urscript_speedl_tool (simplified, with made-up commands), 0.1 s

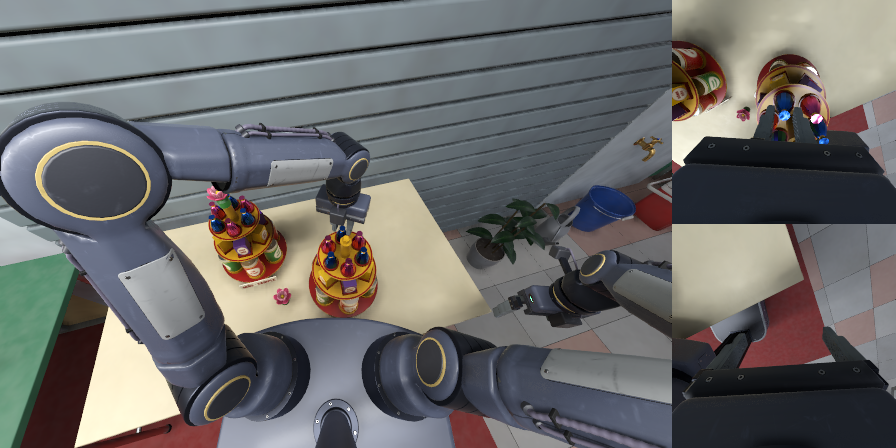R 438 574 134, 0 100 0, 100 0 -7, 110. L 15 502 325, 0 100 0, 95 0 -32, 26. Base. Head 0 56. Camera 795, 0 83 56, 100 0 0

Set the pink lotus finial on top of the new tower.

right: speedl(in_tool([0.000, 0.000, 0.000, 0.00, 0.00, 0.00]), a=5)
right: rq_move(0)
left: speedl(in_tool([0.000, 0.000, -0.042, 0.00, 0.00, 0.00]), a=5)
left: rq_move(195)
set_base([0.000, 0.000, 0.00])
set_head([0.00, 0.00])
